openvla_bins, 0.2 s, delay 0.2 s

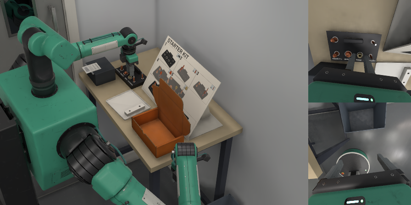R 115 340 1806, 0 76 65, 56 54 -63, 110. L -119 -155 2307, 1 76 66, 45 58 -68, 27. Base. Camera 1436, 0 -76 -65

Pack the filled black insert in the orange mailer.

128 128 128 128 128 128 255 135 119 136 138 131 108 155 128 128 128
